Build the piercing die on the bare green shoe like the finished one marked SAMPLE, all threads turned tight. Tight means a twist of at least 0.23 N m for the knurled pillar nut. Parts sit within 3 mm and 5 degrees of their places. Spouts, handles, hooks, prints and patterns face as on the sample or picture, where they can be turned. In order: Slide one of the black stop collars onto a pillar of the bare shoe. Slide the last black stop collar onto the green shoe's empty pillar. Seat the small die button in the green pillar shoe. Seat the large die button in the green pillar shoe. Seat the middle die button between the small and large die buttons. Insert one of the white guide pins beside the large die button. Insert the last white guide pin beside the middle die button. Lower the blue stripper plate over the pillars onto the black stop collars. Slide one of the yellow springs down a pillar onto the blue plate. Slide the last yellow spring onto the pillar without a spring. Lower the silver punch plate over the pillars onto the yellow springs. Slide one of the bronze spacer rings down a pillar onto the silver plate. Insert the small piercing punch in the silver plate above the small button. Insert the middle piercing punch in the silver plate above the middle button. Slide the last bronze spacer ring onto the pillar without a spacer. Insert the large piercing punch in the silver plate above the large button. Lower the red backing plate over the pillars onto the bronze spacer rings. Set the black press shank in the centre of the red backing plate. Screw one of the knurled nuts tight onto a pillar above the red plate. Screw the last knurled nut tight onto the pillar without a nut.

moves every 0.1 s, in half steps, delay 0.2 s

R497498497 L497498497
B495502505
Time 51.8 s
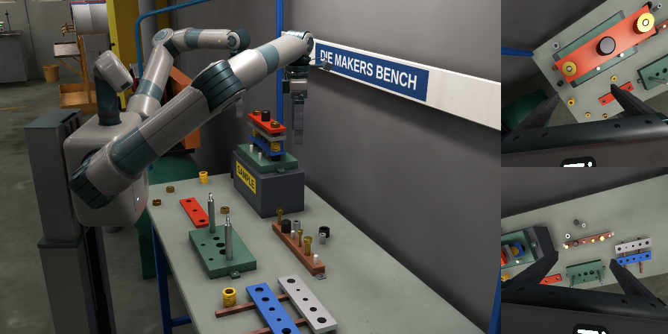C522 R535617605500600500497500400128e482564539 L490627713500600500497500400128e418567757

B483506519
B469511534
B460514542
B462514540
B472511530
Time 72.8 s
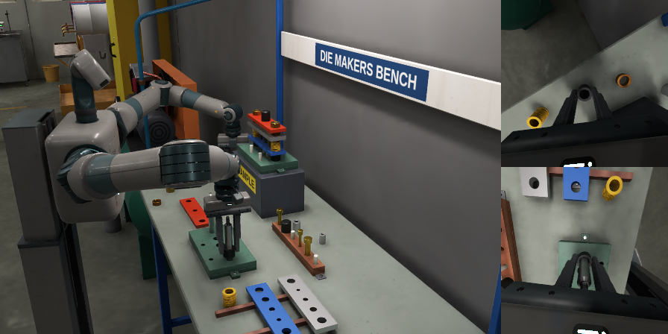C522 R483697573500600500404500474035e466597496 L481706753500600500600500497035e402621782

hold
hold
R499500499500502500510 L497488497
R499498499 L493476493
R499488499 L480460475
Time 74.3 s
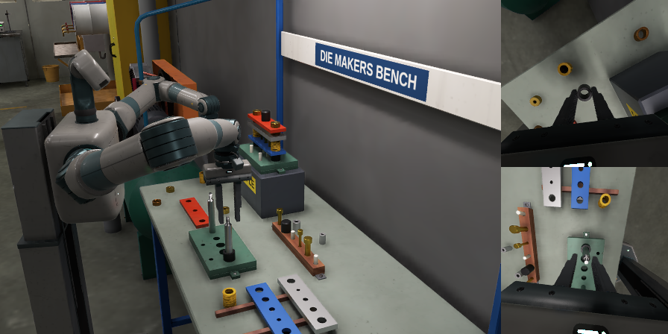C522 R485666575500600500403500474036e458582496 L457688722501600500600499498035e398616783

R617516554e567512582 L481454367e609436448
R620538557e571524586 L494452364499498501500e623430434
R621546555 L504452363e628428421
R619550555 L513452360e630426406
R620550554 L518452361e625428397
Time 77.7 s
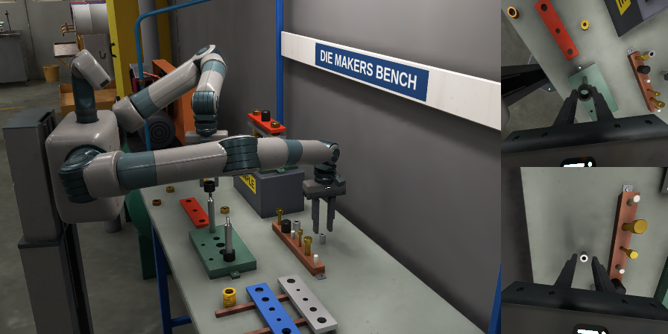C522 R556699608500600500404500474036e492612554 L466660616500600500600500500035e464576699

R498528504 L499536501
R497526503 L499540501
R499520501 L497542500
R497512500 L497552500
R497506500500502500464 L496564501
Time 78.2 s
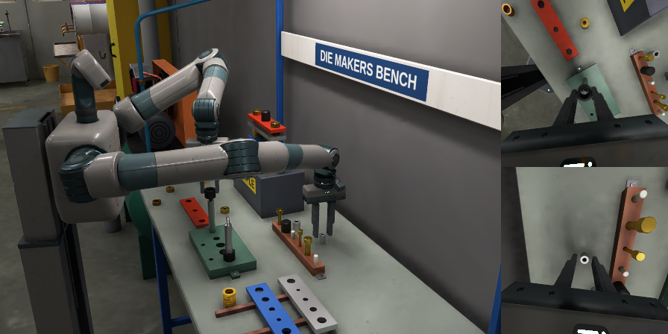C522 R557704608500600500404500474036e492615555 L467668617500600500600500500035e466580699

L496578501e522544489
L496586501e523546487
L496590501
L496590501
L496582501
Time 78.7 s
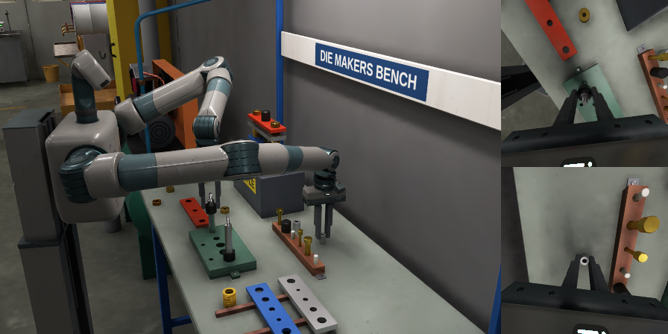C522 R557704608500600500403500474020e492616555 L467683617500600500600500500035e470588696

L496570501
L496552501
L496534501
hold
hold
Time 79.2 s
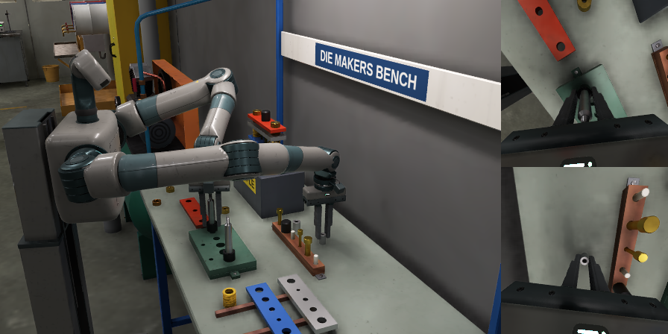C522 R557704608500600500403500474020e492616555 L467697617500600500600500500035e474596694

hold
L497500503500500500510
hold
R496498501 L499498501
R496488501 L499486501
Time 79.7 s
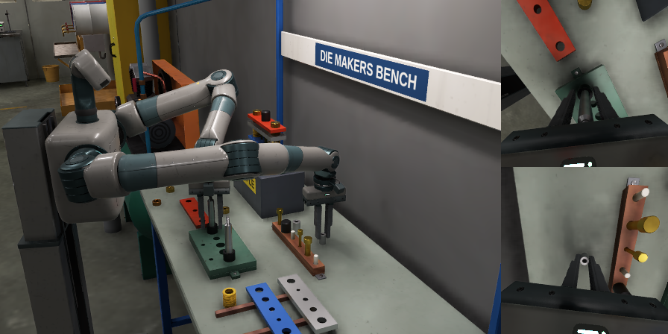C522 R557704608500600500403500474020e492616555 L466698617500600500600500500045e474597694

R496472501 L497470500
R497440500 L497440500
R490412501 L497412500e478448514
R467394499499496499500 L499386501e471432518
R441392499500492500500 L497368503
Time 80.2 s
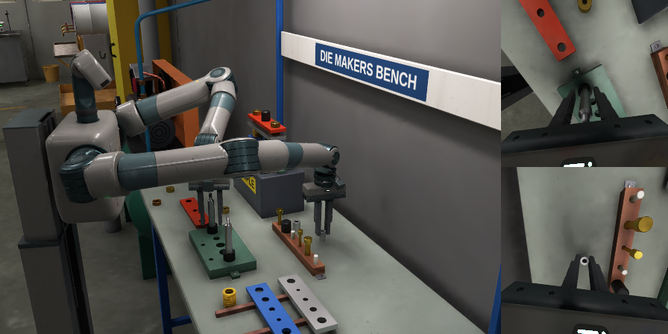C522 R556700608500600500403500474020e492614555 L466693617500600500600500500045e473595695

R407414497500490500500 L495360510
R380442497500488500500 L492366521500502500504
R360472496501486501500e472446426 L485402559500504500500
R353488497500484503500e473454436 L477444598500506500500
R350498497500484503500 L470480629501506501500
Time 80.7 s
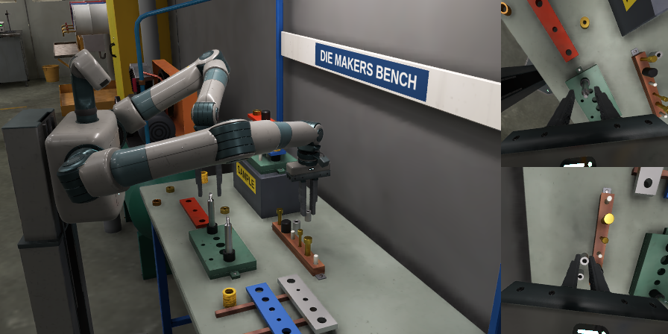C522 R539682608501600500405501468020e487597542 L466665620500600500600500499049e464578703

R349500498500484503500 L467496641501508501500e449512636
R350502497500484503500 L467502644501508501500e441518641
R349502495500484503500 L467502644500508500500e429524643
R350502494500484503500 L466504642500508500500
R349502495500484503500 L466504645503508500500
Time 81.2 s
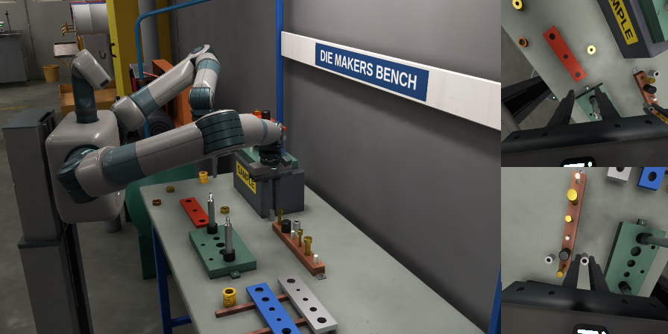C522 R512682607501600500409501458020e482590532 L461663644500600499600500495049e456579724

R352504495500486503500e485476489 L466504645503508500500
R353508497500486503500e487476498 L467504644503508500500
R367516495500486503500 L466504642501508501500
R384526496500488503500 L466504642501508501500e377558614
R421532495 L466504642501508501500e369562605
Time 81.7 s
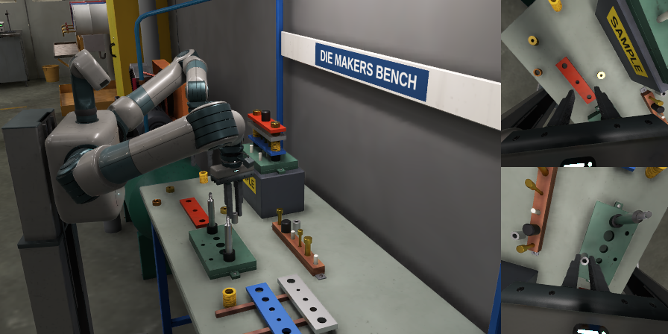C522 R483683607501600500414501449020e478584528 L455664673501600499599499489049e438587753

R455534497 L469504643503508500500e365568595
R480528499500498500500 L467504641503508500500e362574585
R493518498 L467502641503508500500e361578572
R496508498 L467502641503508500500e362580561
L467502644503508500500e365580547
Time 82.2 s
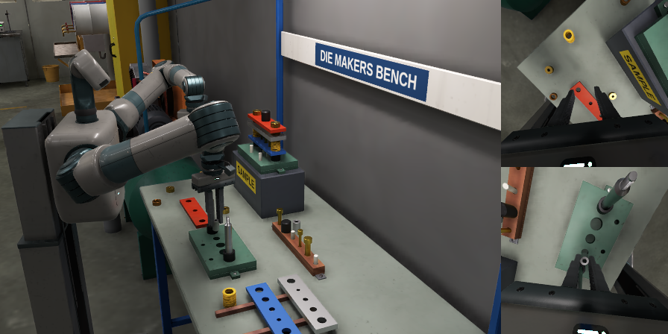C522 R471690606500600500416500445020e479585530 L448665705500600499598500482049e405604779

L470502644503508500500e375576534
L479502642503508500500e385568524
L509504634503508500500
L544504622503508500500
L583506600503508500500
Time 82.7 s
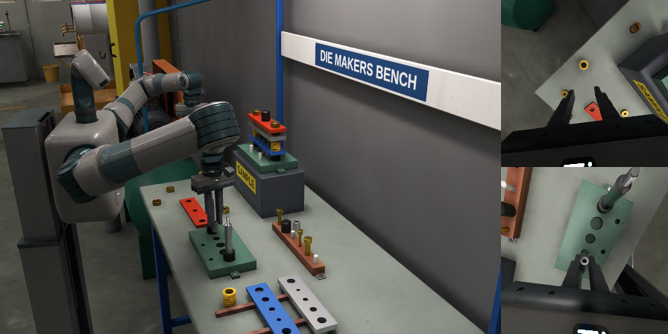C522 R470690606500600500416500445020e479586530 L444666734500600499597499477049e379619786

L612506578503508500500
L629506562503508500500
L637506552503508500500
L640506550503508497500e605460477
L640506550503508497500
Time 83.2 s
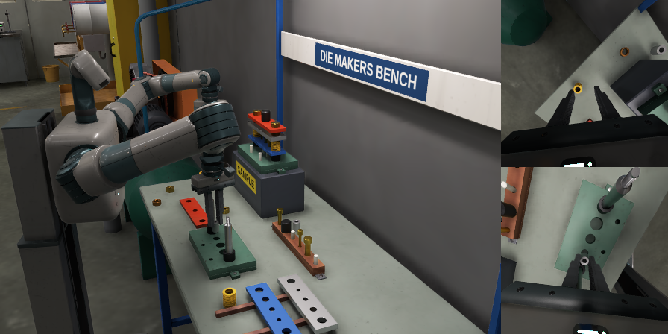C522 R471690606500600500416500445020e479586530 L464668750499600499596501471049e388616785

L642504548503508497500
L642504545503508497500
L645504531503508497500
L647504512503508497500
L644502482503510497500e634480432
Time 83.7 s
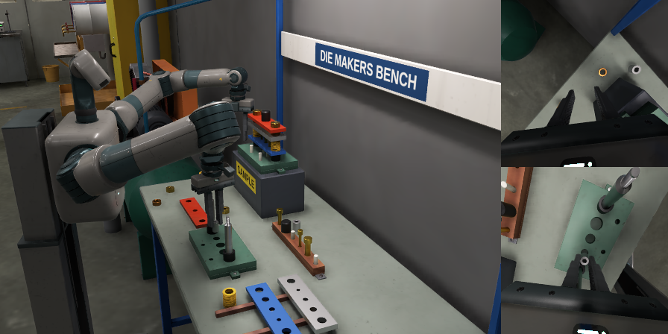C522 R470690606500600500416500445020e479585531 L489669760499600499594501466049e405611780

L640500456503510497500e636482422
L637498437503508497500e633482412
L633500427502508496500
L625512427500508497500
L610532432
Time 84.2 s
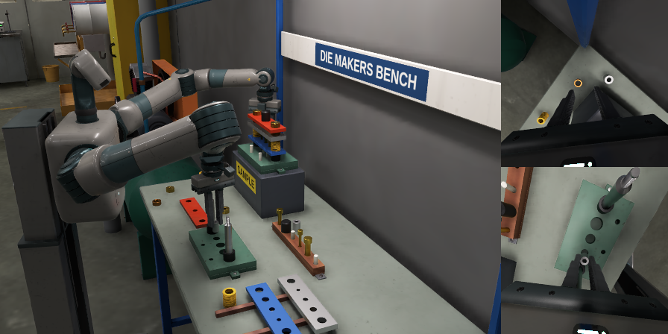C522 R470690606500600500416500445020e479585531 L517670755499600499592501461049e430608767

L577572451501504499500
L543604470
L515620487
L503614495
L499590496
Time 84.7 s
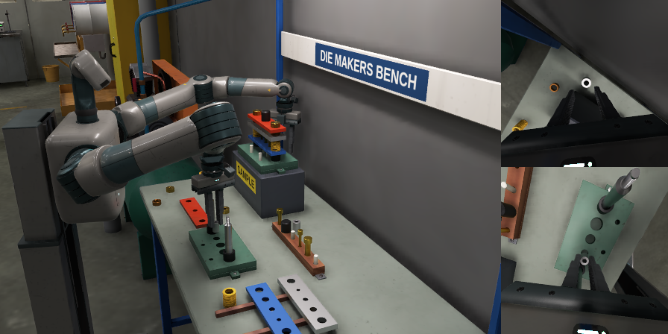C522 R470690606500600500416500445020e479585531 L534685745499600500591501458049e450614753

L499564496
L499536496
L497518497
hold
hold
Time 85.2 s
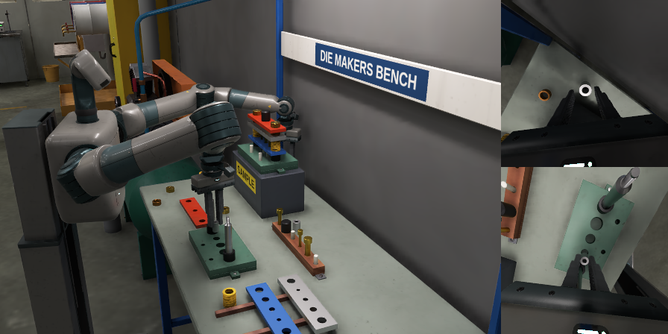C522 R470690606500600500416500445020e479585531 L535698745499600500591500458049e450621753

L499498499
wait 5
R499500496 L499496496
L498494494
hold
hold
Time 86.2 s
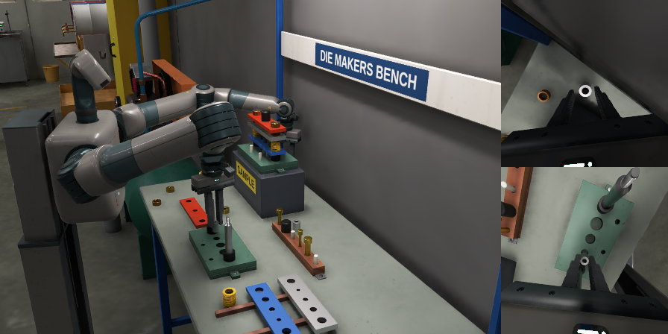C522 R470690606500600500416500445020e479585530 L535699745500600500591500458049e450621753

hold
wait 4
R499510499 L499504499
R497520497 L499510499
R497530497 L499522499
R499532499 L499528499
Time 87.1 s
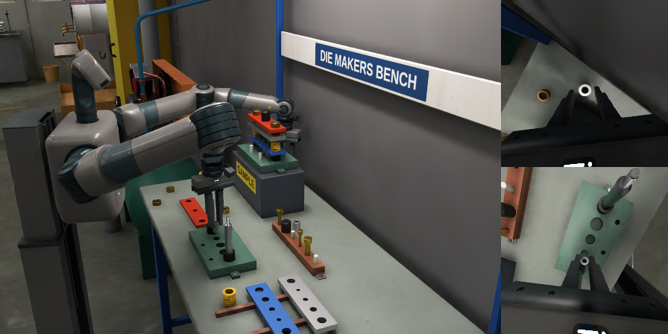C522 R471691606500600500416500445020e479586530 L535698744500600500591500458049e450621753

R499528499 L499528499
R499524499 L499522499
L499512499
hold
hold
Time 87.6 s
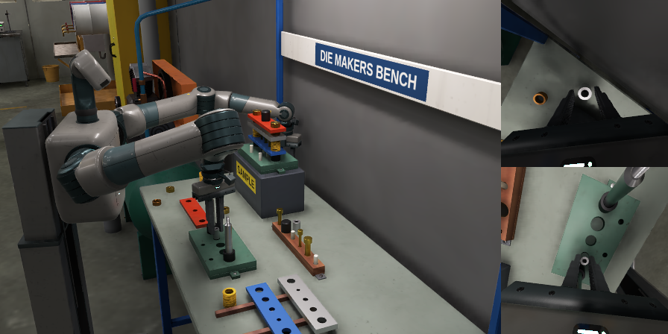C522 R471697606500600500416500445020e482590532 L535704745499600500591500458049e451624753

L497498497
L497498497500500500460
L497498497500500500460
L497498497500500500467
hold
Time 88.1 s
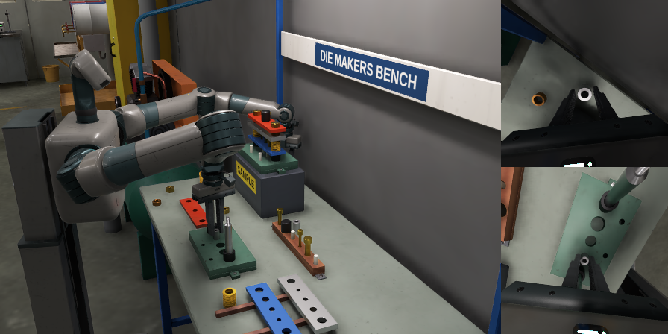C522 R471698606500600500416500445020e482591532 L535705745500600500591500458033e451624753

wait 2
R499506499
R499512499
R499520499
R499524499
R499524499e508516506
R497522497e507514507
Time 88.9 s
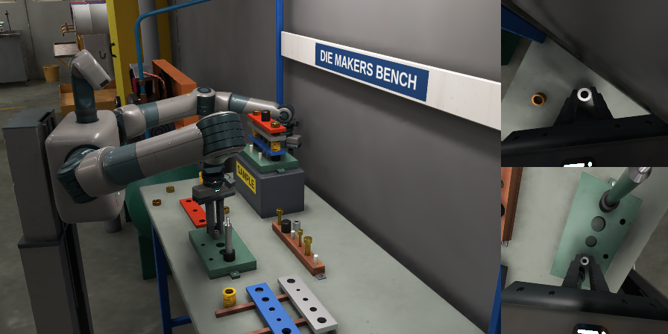C522 R471699606500600500416500445020e482592532 L535705744500600500591500458033e451624753

hold
hold
hold
R497506497 L499486499
R497500497500500500510 L499470499
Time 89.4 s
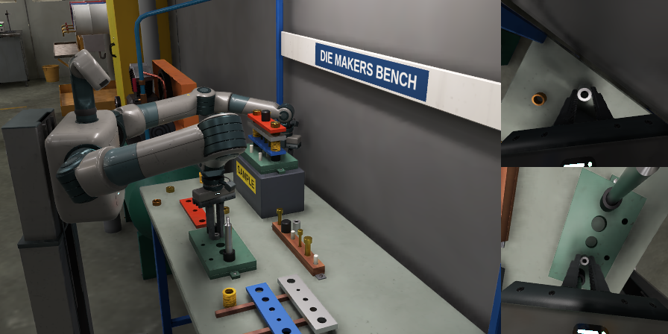C522 R471701606500600500416500445020e483593533 L535705744500600500591500458033e451624753

L499438499
R497498497 L499408499e498452494
L497378497
R497492497 L496364501
R499486499 L486370518
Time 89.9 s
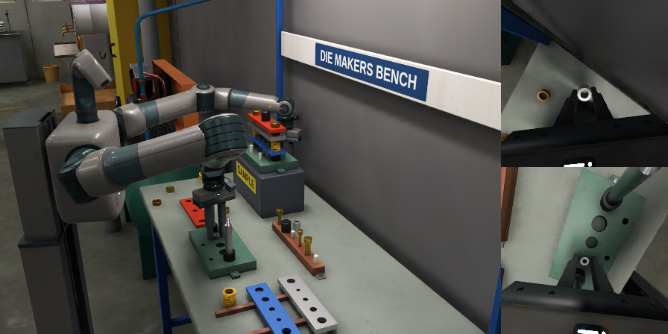C522 R471701606500600500416500445030e483593533 L535693745500600500591500458033e450618753

R504474499 L472390538500498500500
R518460500500502500500 L435426547500496500500
R537448499500506500500 L398460545500494500500
R560438498500510500500 L369484530500494500500
R581434498500514500500e482478476 L355494514500494500500e378500589
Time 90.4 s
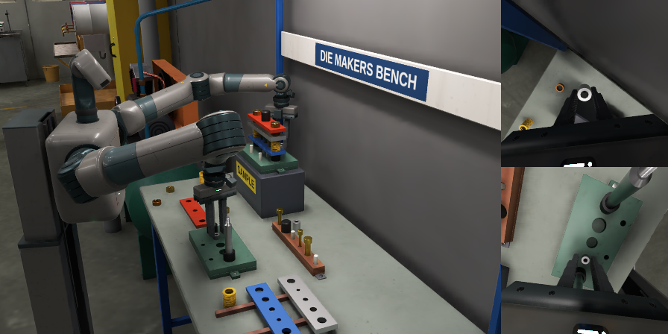C522 R473696606500600500416500446030e481590531 L527674751500600500591500459033e441609759

R599432495500516500500e484480479 L352500495499494501500e381504576
R612430494500518500500e489486488 L352504481499492501500
R621430495501520499500e493490495 L355508466
R624430495501520499500e497490505 L357512456500492503500
R624430495501520499500 L359512449500494503500
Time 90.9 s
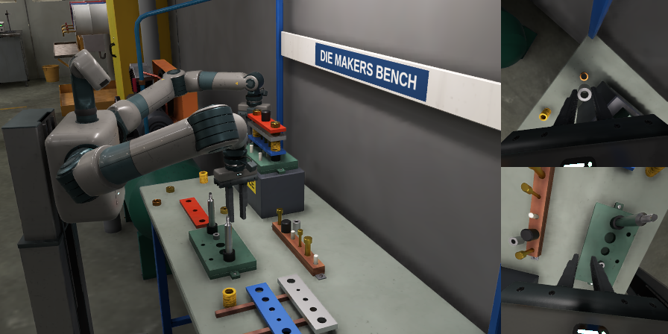C522 R493683605500600500410499456030e478586527 L498674752501600500593499463033e416610776

R622430493499520499500 L359512446499492501500
R622430493499520499500 L359512443499494501500
R621430495499518499500 L362512441499494501500
R614434495500518497500 L380512422499492501500
R599442495500516497500e513498548 L405512402499492501500e484500503
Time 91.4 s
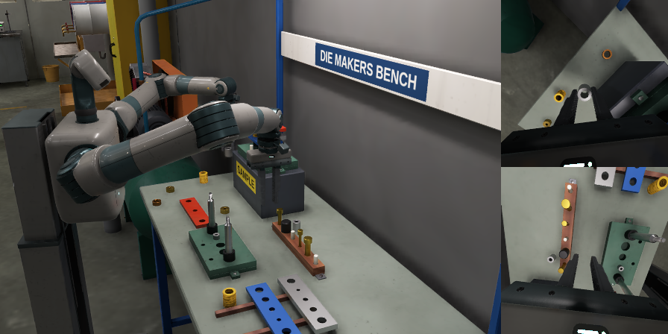C522 R518668605499600500405499469030e479585531 L471677742501600501595499468033e396616783

R577456496500512497500e510498542 L452510380500492503500
R554470495500508497500e508498533 L491508366498492504500
R530482495 L520506357497492503500
L534506355499494501500
L539504354497494500500
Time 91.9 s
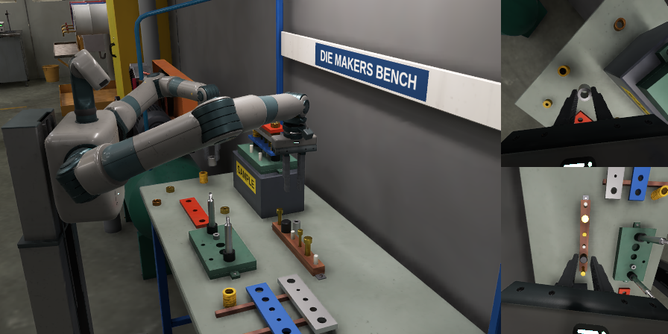C522 R534660604500600500403500477030e481584537 L461679720500600501596500473033e403612781

L540504352499494499500e643460424
L540506352499494499500e641460412
L543506352499494499500e639462401
L543506352499492501500e634472395
L543504352e627478387
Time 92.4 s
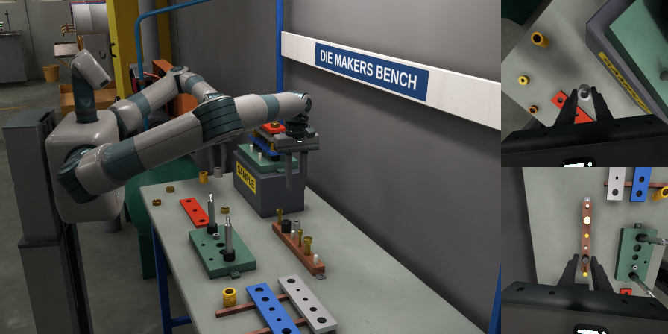C522 R534660604500600500403500477030e481584538 L469680694500600501597500477033e426605770

L541504354497492500500e616482384
R497498500 L541504354499494499500e608486378
L540504355499494499500e600492374
R497498500 L540506355499494499500e591496371
L541504357499494499500e583500368
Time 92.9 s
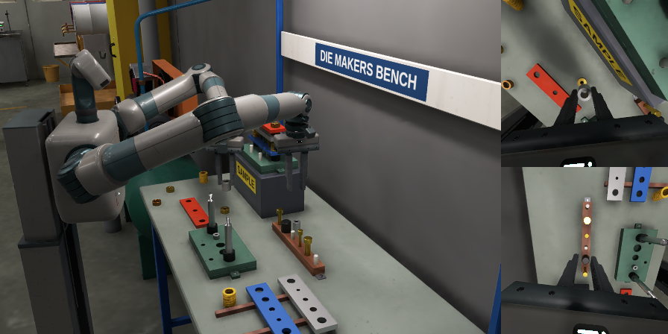C522 R534660604500600500403500477030e481584538 L478682665499600500598501482033e450600747

L540504358499494499500e573500366
L536504356499494499500e565502362
L527504356499492499500
L513502355499492499500
L496500354499492499500
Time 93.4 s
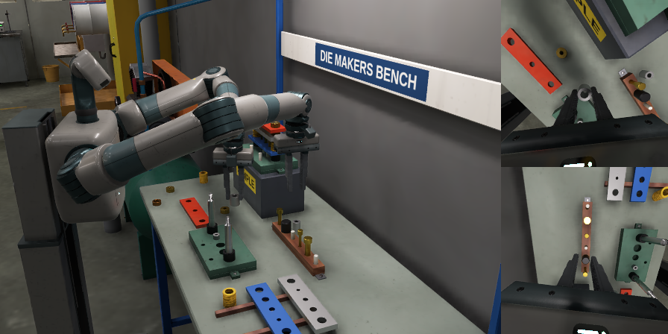C522 R534660604500600500403500477030e481584538 L486683633499600500599501487033e469598714

L480498354499494499500
L469498356499494499500
L462498357499494499500e512498363
L460500362499494499500
L463510377499494499500
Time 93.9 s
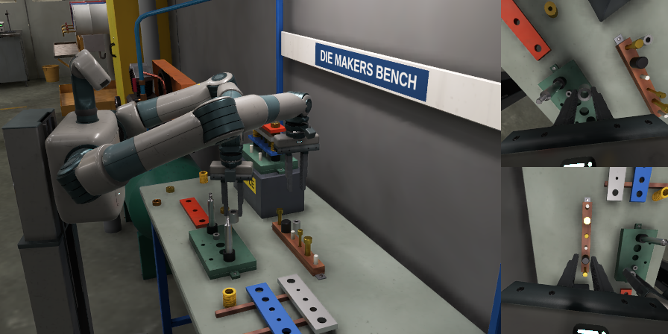C522 R534660604500600500403500477030e481584538 L483684604500600501600500492033e475599686

L468520397
L478530434
L488534465
L495528488
L496518498
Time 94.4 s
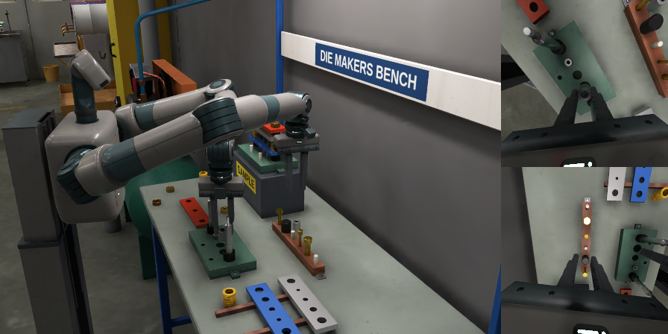C522 R534660603500600500403500477030e481584538 L478688584500600500600500494033e475601667

L497506503500498500500
hold
hold
hold
hold
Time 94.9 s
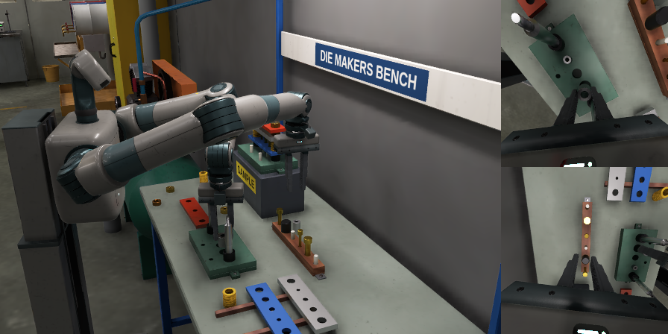C522 R534660604500600500403500477030e481584538 L478691584500600500600500495033e476603667

hold
hold
R497498505 L498498504
L497498505
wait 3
L499498501
hold
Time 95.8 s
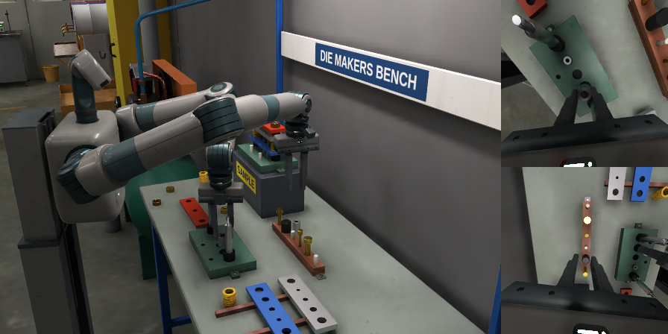C522 R534660604500600500403500477030e481584538 L478691585500600500600500495033e476603667

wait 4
L499508501
L499520501
L499528501
L499530501
L499526501
L499522501
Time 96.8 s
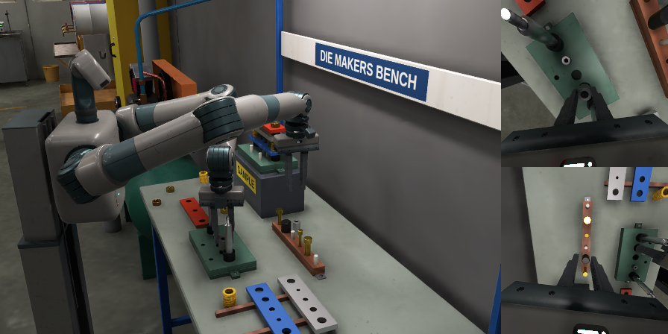C522 R534660604500600500403500477030e481584538 L478694585500600500600500495033e476604667

L499514501
hold
hold
hold
L497506503
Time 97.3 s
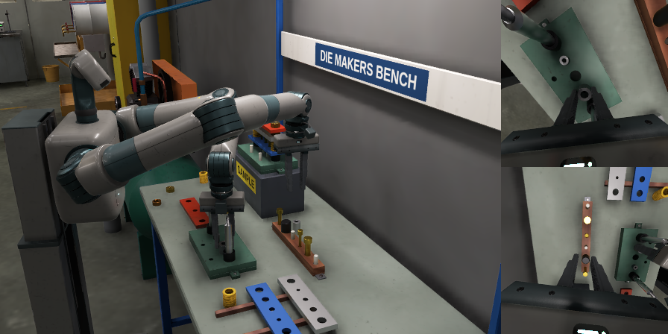C522 R534660604500600500403500477030e481584538 L478698585500600500600500495033e477607666

L497512503
L497518503
L497522503
L497524503
L497522503
L497516503
